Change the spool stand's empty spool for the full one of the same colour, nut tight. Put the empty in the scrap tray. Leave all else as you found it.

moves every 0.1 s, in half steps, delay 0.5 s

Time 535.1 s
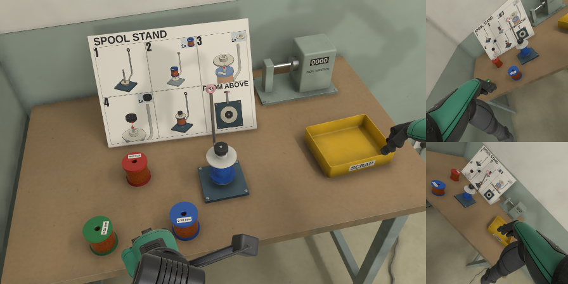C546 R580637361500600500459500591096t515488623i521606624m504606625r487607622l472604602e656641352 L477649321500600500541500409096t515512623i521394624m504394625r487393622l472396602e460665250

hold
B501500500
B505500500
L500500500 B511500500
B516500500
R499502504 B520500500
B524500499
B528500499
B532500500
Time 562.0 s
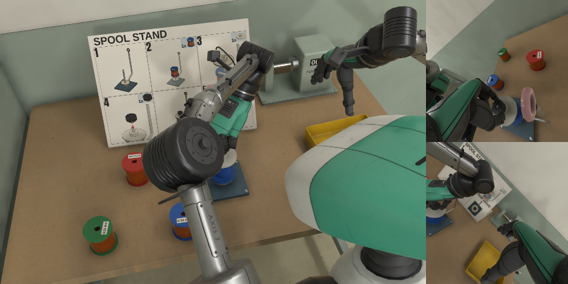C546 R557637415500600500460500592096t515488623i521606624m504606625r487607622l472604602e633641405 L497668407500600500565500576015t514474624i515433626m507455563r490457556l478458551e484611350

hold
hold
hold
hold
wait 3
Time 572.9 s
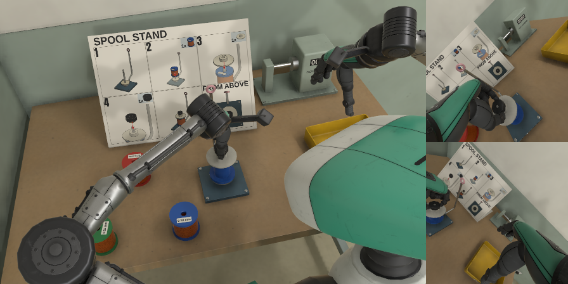C546 R557638415500600500460500592096t515488623i521606624m504606625r487607622l472604602e633641405 L497668407501600500499500400014t515473624i515432625m507455563r490457556l478458551e443623316

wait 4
L501498501
hold
hold
hold
L500498500
hold
hold
Lt501492499i501507499
Lt500499500i500500501
Lt500501500i500499500
Lt500501499i500498499
Lt500502499i500498499
Lt500501500i500498500
Li500499500
Lt500501500i500501500m500500501r500501501l500500501
Li500501500m500501505r500502504l500501504
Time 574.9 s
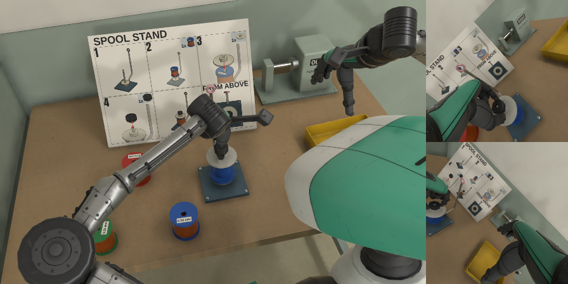C546 R557637415500600500460500592096t515488623i521606624m504606625r487607622l472604602e633641405 L497668407501600500500500400017t515475625i515431626m507455563r490457556l478458551e443623316

Li500500501m500502507l500501503
Lm500501507r500501507l501502505
Li500499500m500500506r500501505l500500503
Lr500500504l500500503
Lt501495500i500506500m500500503r500500503l501501503
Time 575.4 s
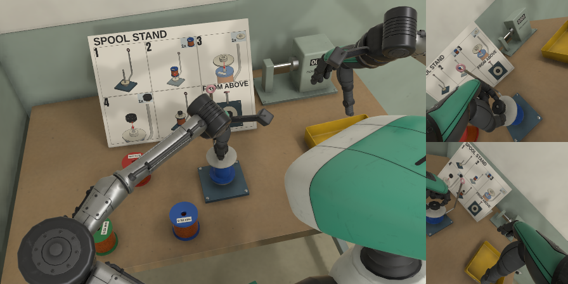C546 R557637415500600500460500592096t515488623i521606624m504606625r487607622l472604602e633641405 L497668407501600500500500400019t514477624i515429625m507455563r490457556l478458551e443623316

Li500505500
Li500505500
Lt500499500i500503499
Lt501494499i501508498m500500498r500500499l500499499
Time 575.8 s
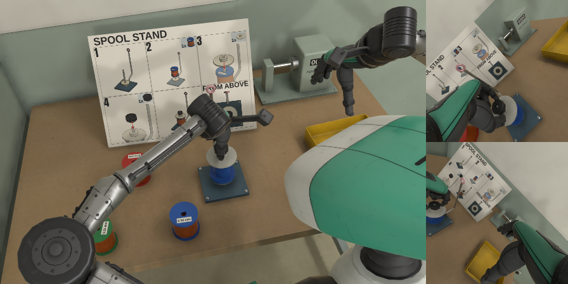C546 R557637415500600500460500592096t515488623i521606624m504606625r487607622l472604602e633641405 L497668407501600500500500400019t514477624i515429626m507457572r490459563l478460556e443623316

Lt501490498i501512497m500500497r500500497l500500497
Lt501489497m500500497l501500497
Lt501488497i502512497m500500497r500500497l501500497
Li502512497m500500497r500500497
Lm500500497l500500498
Lm500500497r500500497l500500498
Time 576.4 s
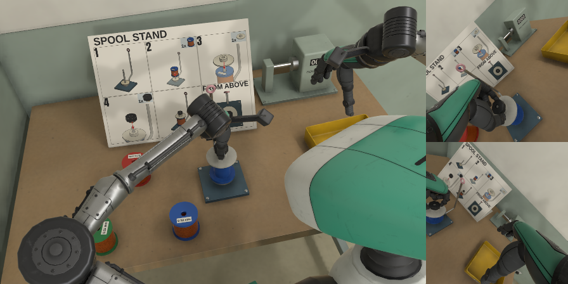C546 R557638415500600500460500592096t515488623i521606624m504606625r487607622l472604602e633641405 L497668407501600500500500400015t515475624i515433625m507457573r490459565l479461559e443623316

hold
Lm500500497r500499497l500499498
hold
Lm500500497r500499498
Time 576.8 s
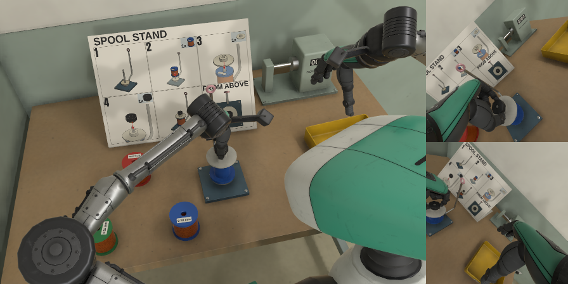C546 R557637415500600500460500592096t515488623i521606624m504606625r487607622l472604602e633641405 L497668407501600500500500400014t515474624i515433625m507457569r490460561l479461555e443623316

Lm500499498l500499499
hold
Lm500499499r499499499l500499499
hold
hold
